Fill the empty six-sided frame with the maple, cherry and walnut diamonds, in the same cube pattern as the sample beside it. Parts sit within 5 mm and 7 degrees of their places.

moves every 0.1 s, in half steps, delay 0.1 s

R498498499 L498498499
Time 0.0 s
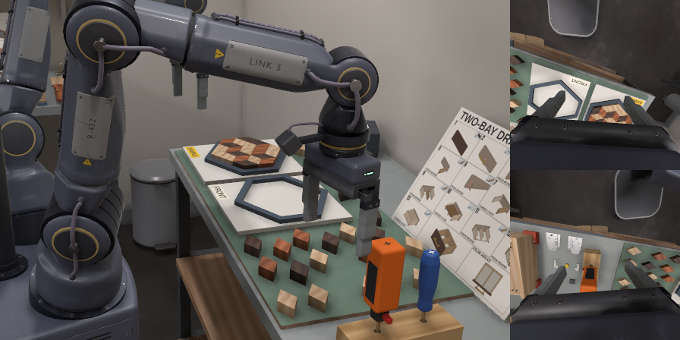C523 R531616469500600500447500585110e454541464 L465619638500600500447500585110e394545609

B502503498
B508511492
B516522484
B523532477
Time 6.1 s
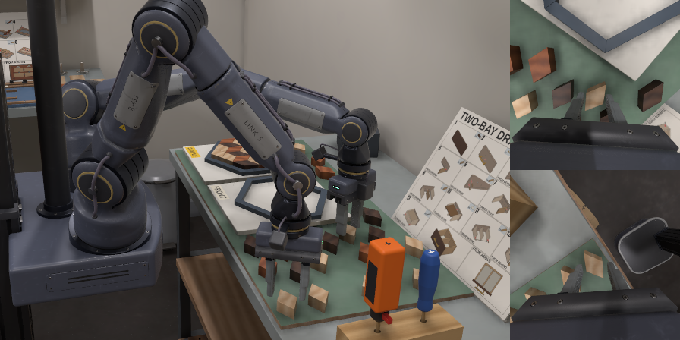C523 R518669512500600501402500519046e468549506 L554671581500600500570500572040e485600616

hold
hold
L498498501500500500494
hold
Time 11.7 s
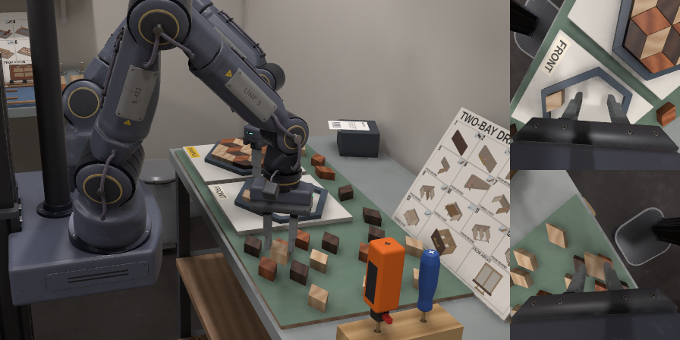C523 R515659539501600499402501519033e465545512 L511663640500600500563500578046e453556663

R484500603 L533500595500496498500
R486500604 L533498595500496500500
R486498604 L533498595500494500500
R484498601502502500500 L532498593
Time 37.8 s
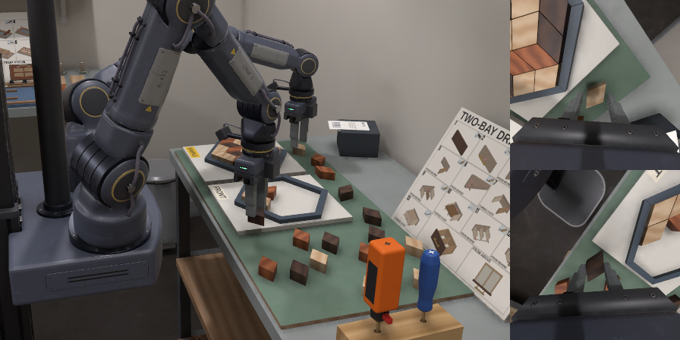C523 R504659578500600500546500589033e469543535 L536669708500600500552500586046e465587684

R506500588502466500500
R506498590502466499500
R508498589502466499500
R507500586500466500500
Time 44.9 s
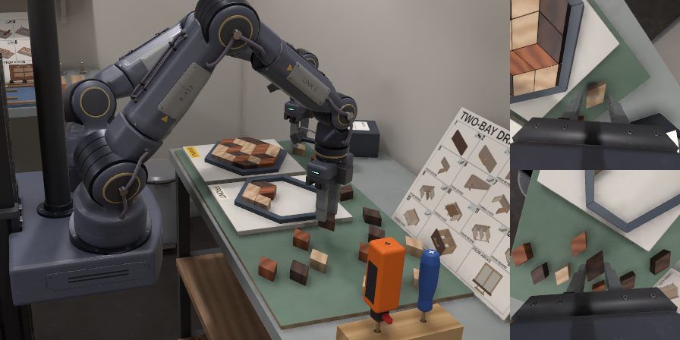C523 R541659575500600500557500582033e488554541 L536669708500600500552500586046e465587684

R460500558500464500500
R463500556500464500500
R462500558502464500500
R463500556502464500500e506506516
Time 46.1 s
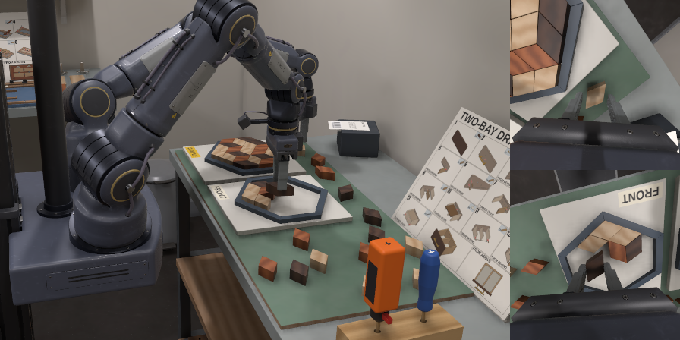C523 R518660612500600500478500598033e487555556 L536669709500600500552500586046e465587684

R491506510500486500500
hold
hold
hold
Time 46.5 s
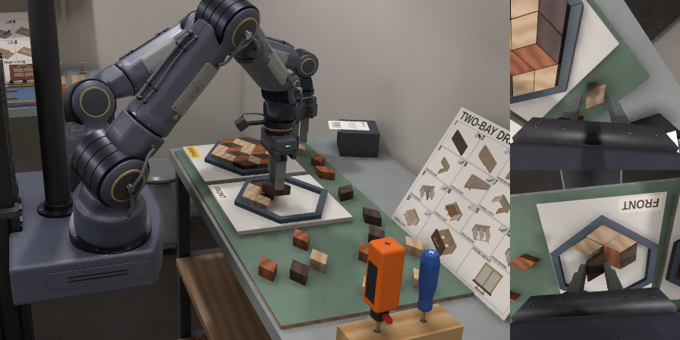C523 R516661615500600500469500595033e488556558 L536669708500600500552500586046e465587684

hold
hold
R499500496
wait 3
R497510497 L500506498498500500494
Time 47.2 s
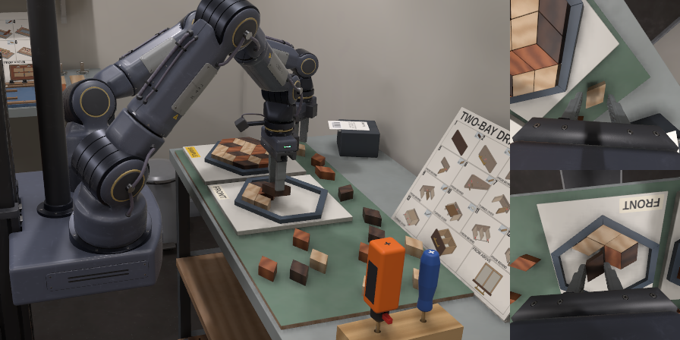C523 R516661614500600500469500595033e488556557 L536669708500600500552500586046e465587684

R496520499 L500514498
R498524500500500498500 L500510498500502500494
R498520500
R490512499
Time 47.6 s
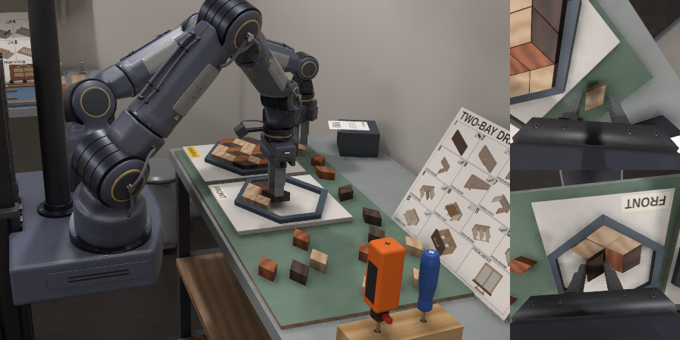C523 R516665615500600500469500595033e489557559 L537671709500600500552500585041e465588685

R484504500 L497498497500500500494
R488500499
L499498498500500500494
hold
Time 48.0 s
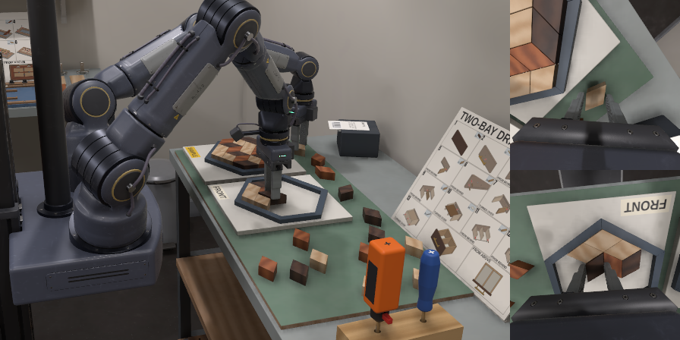C523 R514667615501600500469500595033e488557560 L536671708500600500552500585035e465588685

L499498498500500500494
hold
L499498498500500500494
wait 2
R497500497500500502513
hold
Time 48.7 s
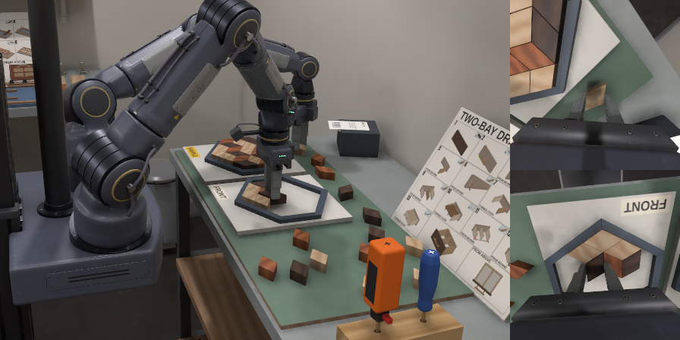C523 R514667615501600500469500595033e488557560 L537671708500600499552501585033e466588685

hold
R497498497
hold
hold
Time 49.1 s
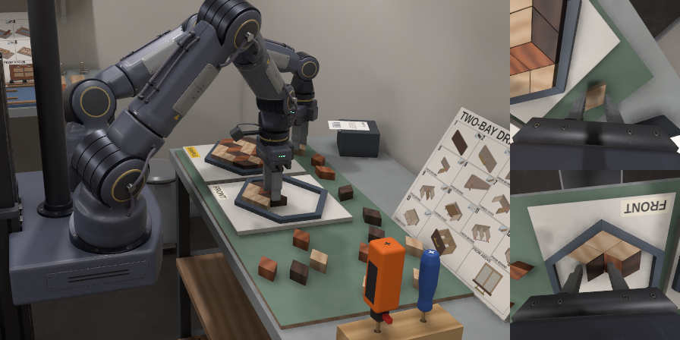C523 R514667615500600500469500595046e489557560 L537671708500600499552501585033e466588685

R500492494500494500500 L497484497
R499478481500484500500 L497458495
R495476455500476500500 L495440478
R493486424500468500500 L490442450500504500500
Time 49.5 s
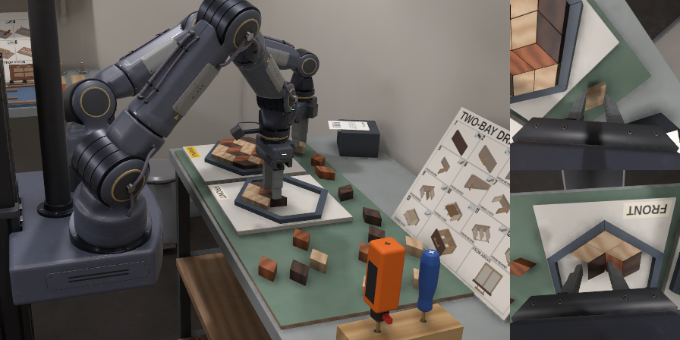C523 R514664613500600500464500593046e488556558 L536667708500600499552501585033e465586684

R493494405500464500500 L486458424500506500500
R494498395500464500500 L483478407500506500500
R494498395500464500500 L480494400500506500500e485460478
R493498393500464500500 L481498398500506500500e489466477
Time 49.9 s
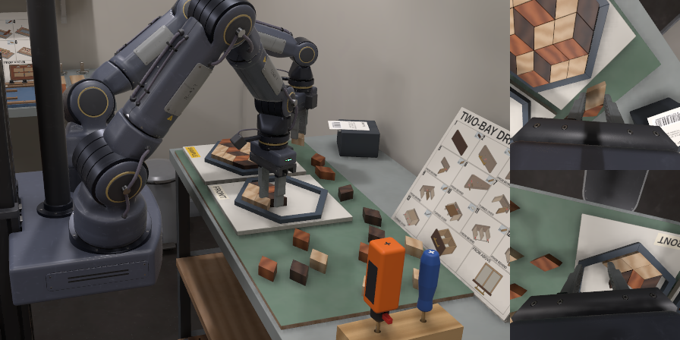C523 R513663594500600500441500581046e485552542 L534659694500600500555500583033e461575679

R492498395500462500500 L481498396500506500500e495470472
R493500393500462500500 L481498396500506500500
R494500395500462500500 L481498398500504500500
R493498397498464500500 L480498400500504500500
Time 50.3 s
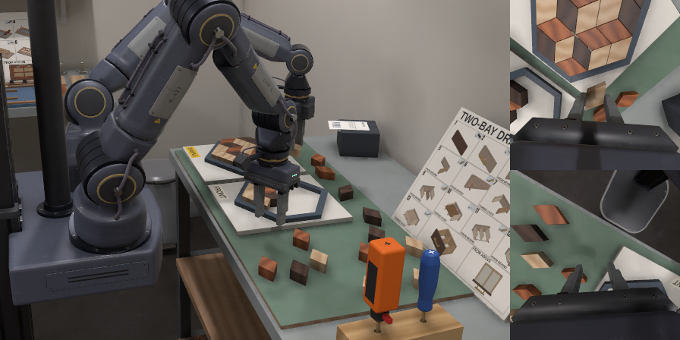C523 R512663571500600501421500561046e479548526 L530659671500600500559500581033e458567673

R492502403498464500500 L480498400500506500500
R492508411498462500500 L482498402500506500500
R494520426500464500500 L482498400498506500500
R497534448500470500500 L481500398498506500500
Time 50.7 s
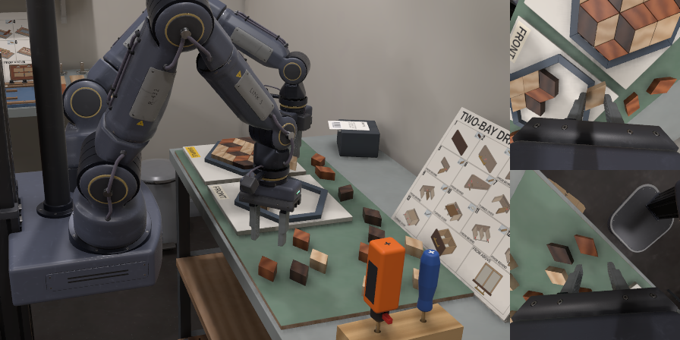C523 R510664550500600500407500537046e470547515 L526659649500600501562499579033e459562665

R497530472498480500500 L481500404500506500500
R498514491498490500500 L483502413500506500500
R496502499 L483504430
L488508451500504500500
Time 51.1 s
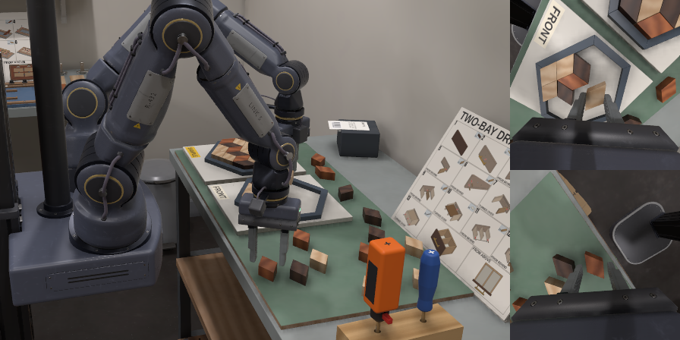C523 R510669542500600500402500521046e472548513 L523659628501600500565499576033e461560656

L493508471
hold
hold
hold
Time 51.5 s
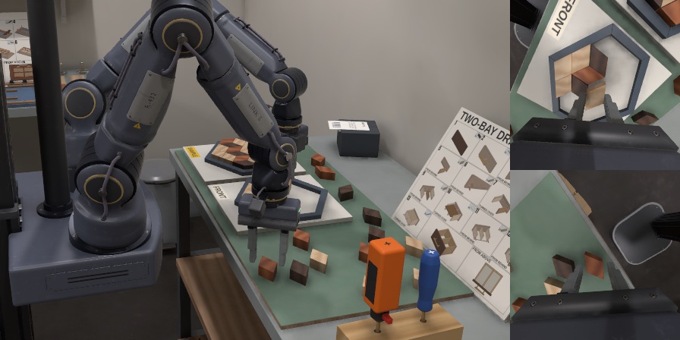C523 R510669542500600500402500521046e472548513 L521661620500600500567499574033e462561652

hold
L498500501
R500498502 L497500503
R499498504
L499498504
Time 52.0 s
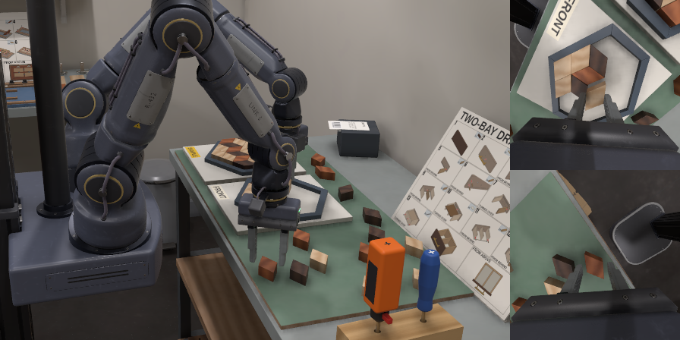C523 R510669542500600500402500521046e472548513 L521661621500600500567500574033e462561653

hold
hold
R498508500500500500494 L498512501
R498514501 L499524504
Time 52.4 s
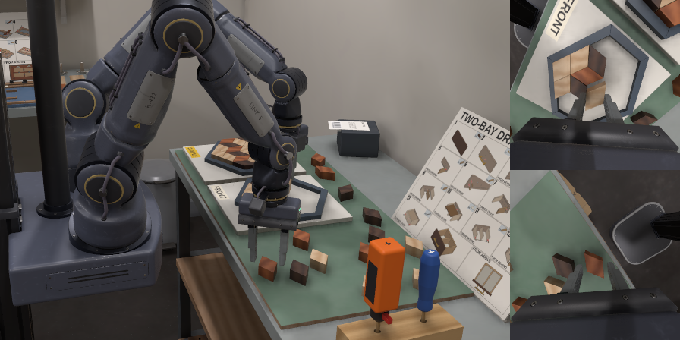C523 R510669542500600500402500521046e472548513 L521661621500600500567499574033e462561653

R500510502500500500494 L499526504498502501500
L498520501
R498498500500500500494 L492510500500500500500
R496498499 L487504501
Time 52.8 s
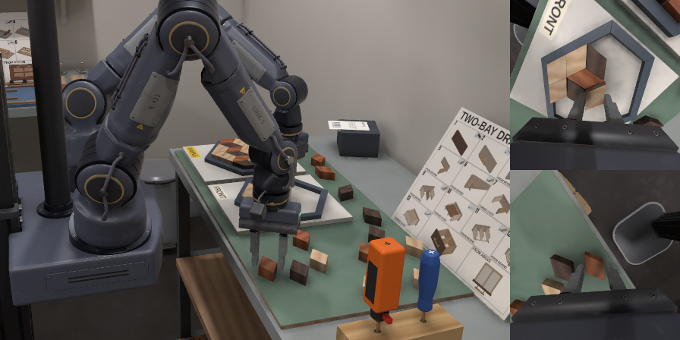C523 R510671543500600500402500521040e474549514 L521666621500600499567501574033e465563653

hold
hold
hold
R498498501500500500494
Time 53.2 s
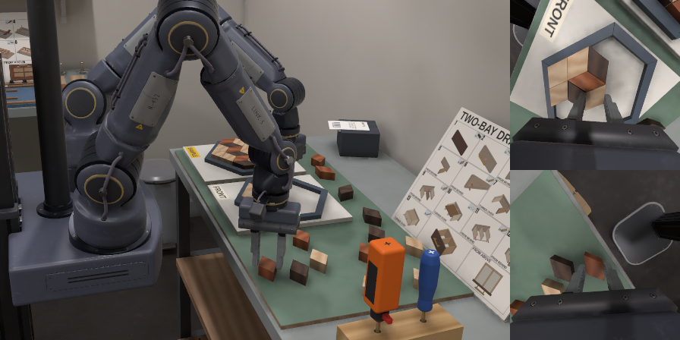C523 R510671542500600500402500521034e474549514 L520667622500600500567500574033e464563653

hold
R498498501500500500494
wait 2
L498498500500500500513
hold
R498500500
hold
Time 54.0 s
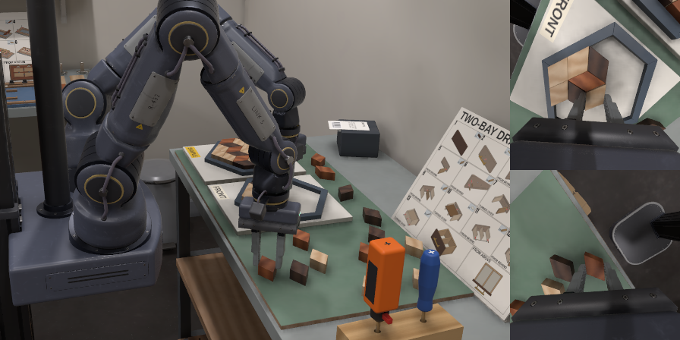C523 R510671543500600500402500521033e474549514 L520667621500600500567500574033e464563653

hold
hold
R498484501500502498500 L500492506500496500500
R499460504 L505478514500492498500
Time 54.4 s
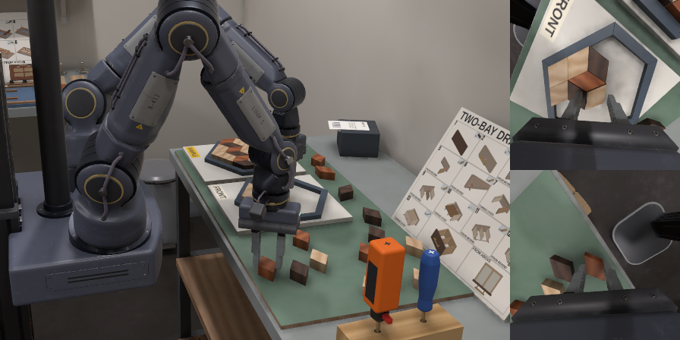C523 R510671542500600500402500521033e474549514 L520667621500600500567500574046e464563653

R500444516500510500500 L517474531500488498500
R502442540500524500500 L534484554500484500500
R507458562500532500500 L546496570500482500500
R509480579500534502500 L549500575500480500500
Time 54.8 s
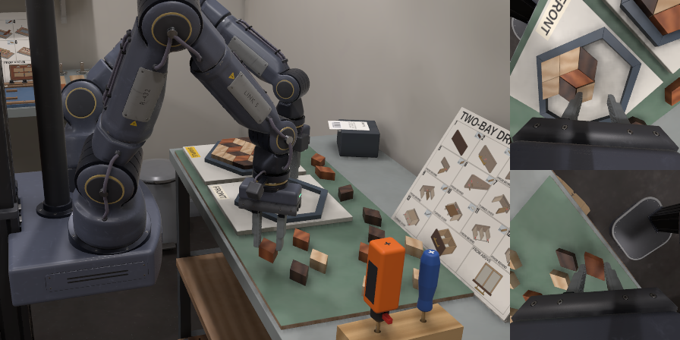C523 R511661546501600500405500530033e467546514 L525663628500600500560500580046e464563655

R509494585500536500500 L550498577500480500500
R508500583500534500500 L549498575500482500500
R508500583500534500500e544514538 L547498574500482500500
R509498585500536500500 L550500577500480500500
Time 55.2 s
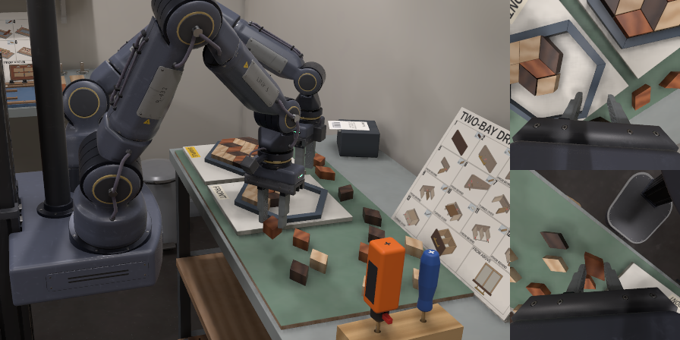C523 R513659564500600500416500554033e474547521 L536663644500600500548500588046e467569660

R509498585500536498500 L548504572500480498500
R509498587502536499500 L543508567500480498500
R508500583502534500500 L532518554500482500500
R510500583500534500500 L523532539500484500500
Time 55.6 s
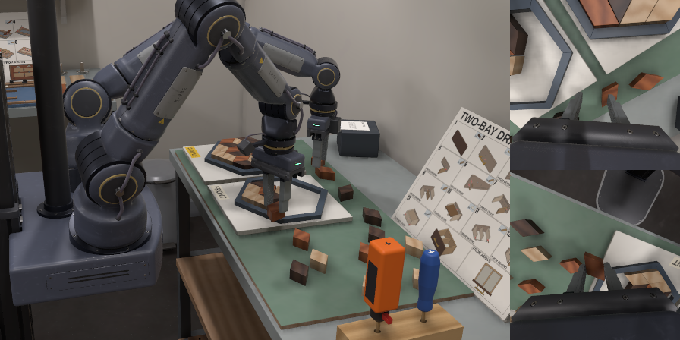C523 R515659583500600500433500575033e482550532 L547664660500600499534501594046e473578663

R509500579500534498500 L513532520500490498500
R506500572500534498500 L504514507
R506504557502532500500
R504508540502528500500
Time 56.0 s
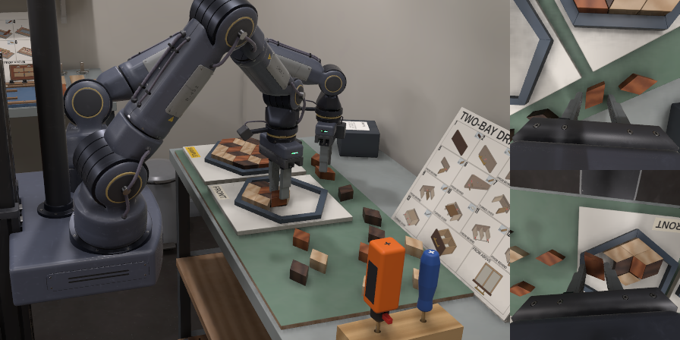C523 R517659600500600500455501589033e487553546 L550669666500600499527501596046e476585664

R502508523500520500500
R500504508
R498500500500502498500
hold
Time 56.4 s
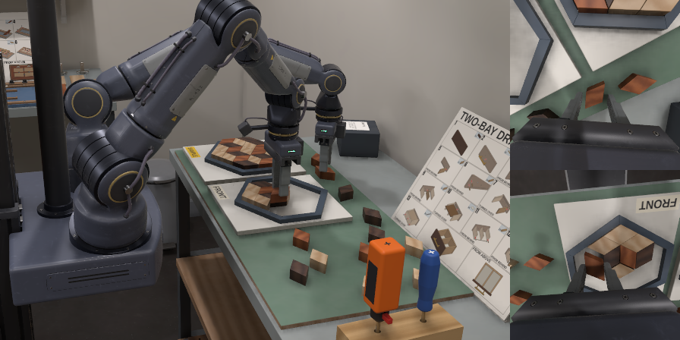C523 R518661607500600500469500595033e488555551 L551669666500600499527500596046e476585664

hold
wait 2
L499500498
L499500496
hold
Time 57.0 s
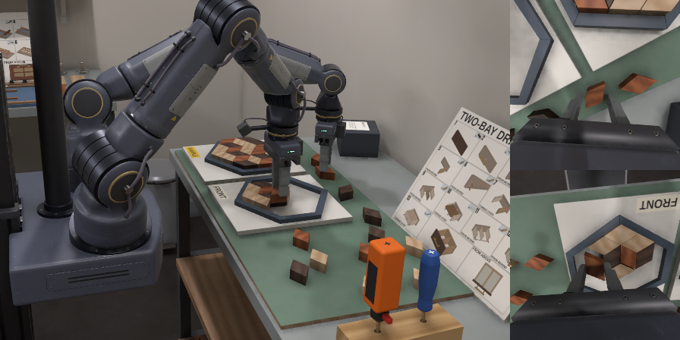C523 R518661606501600500469500595033e488555551 L551669666500600499527500596046e476585664

hold
hold
R498512500
R498522500
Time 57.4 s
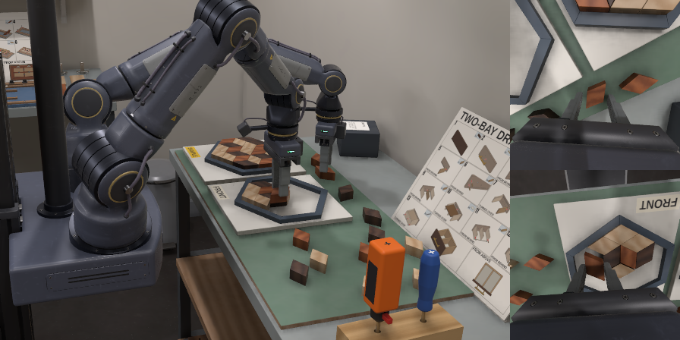C523 R518661607501600500469500595033e488555551 L551669666500600499527500596046e476585664

R499526498 L498498500
R498522500
R491512502
R487504503
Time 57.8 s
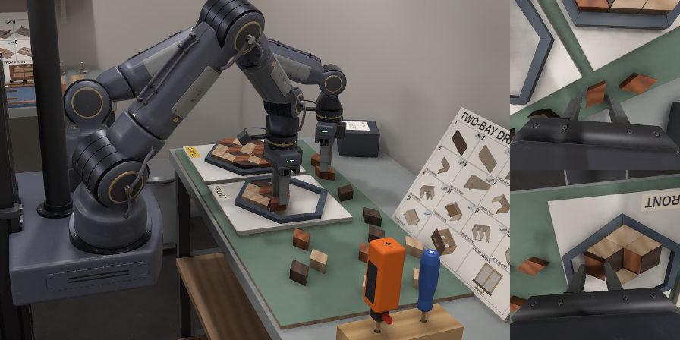C523 R518666607500600500469500595033e490557553 L551669666500600499527500596046e476585664

R489500501
hold
R498498500501500502500
hold
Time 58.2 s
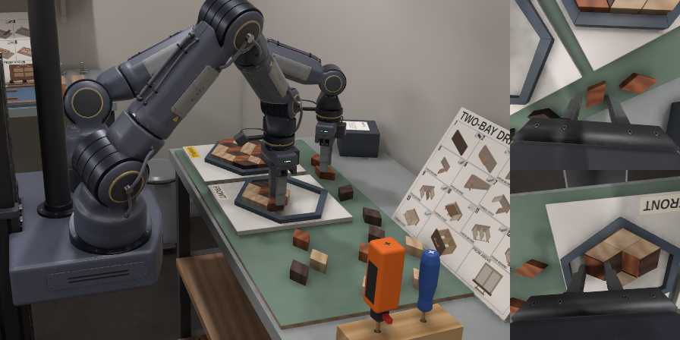C523 R517667607501600500469500595033e489556554 L551669666500600499527500596046e476585664

R498498500500500500500
hold
R496500499500500500513
hold
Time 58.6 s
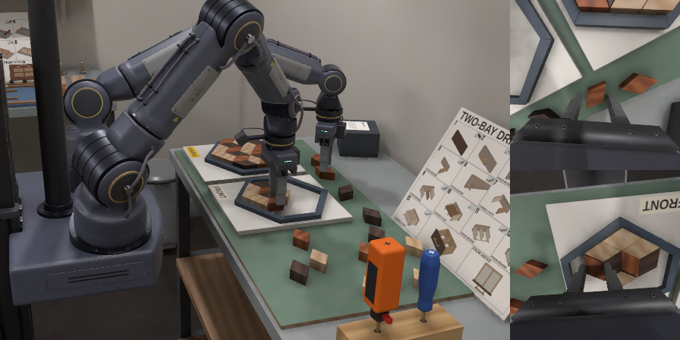C523 R517667607500600500469500595033e490557554 L551669666500600499527500596046e476585664

hold
R498498500
R500496498500502500500
R501484488500510500500
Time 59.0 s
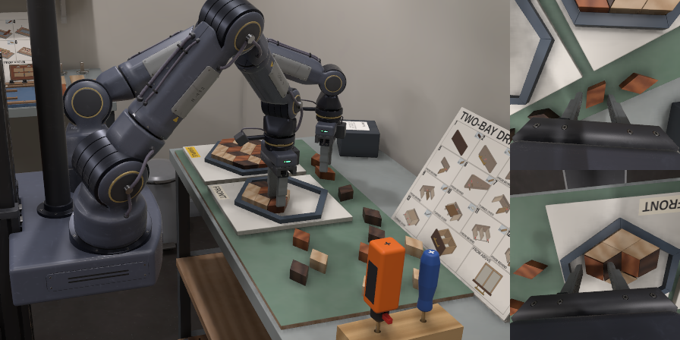C523 R516667607500600500469500595046e490557554 L551669666500600499527500596046e476585664

R503474474500520500500
R503480447500528500500
R508490420500534500500
R510496404500538500500
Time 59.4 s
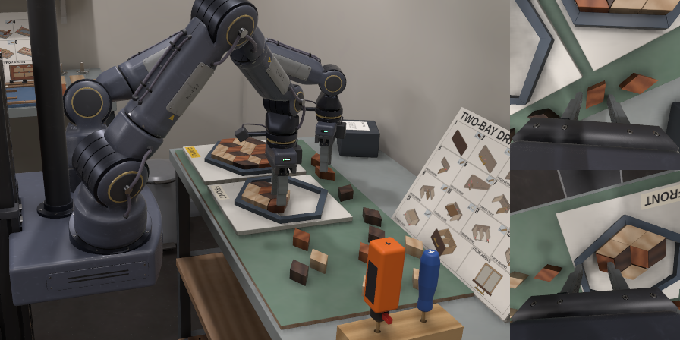C523 R517663599500600500486500599046e487553549 L551669666500600499527500596046e476585664

R510498404500538500500
R511498402500538500500
R510498404498536500500
R511498402498536500500
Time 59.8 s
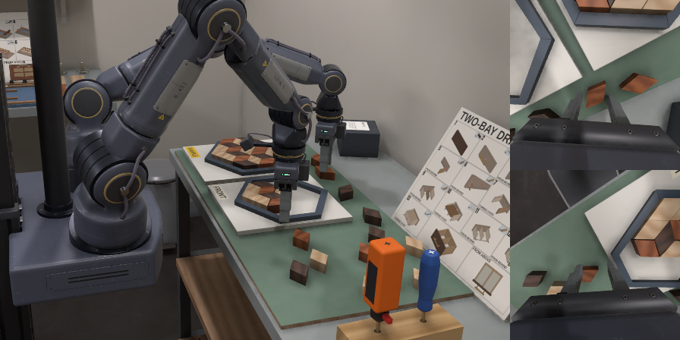C523 R520663577500600501515499599046e482549538 L551669666500600499527500596046e476585664

R510498404500536500500
R510500404500538500500
R510500404498538500500
R508504411498538500500
